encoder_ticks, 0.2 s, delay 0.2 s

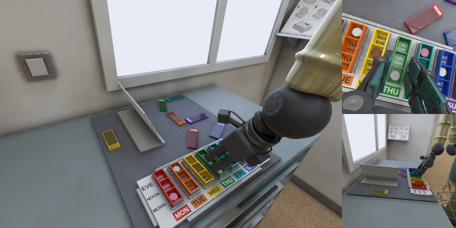R joints 154 -2 24 142 -109 -26 145, 534 -102 66, 43 -14 -89, -30 -95 0, 30. Torso joints 624. Base. Camera 447 229 398, 52 -67 -53, -77 -64 4
3805,2022,2318,3667,803,1752,3700,30,624,0,0,2048

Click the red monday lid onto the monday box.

3819,2094,2261,3665,634,1830,3551,46,624,0,0,2048
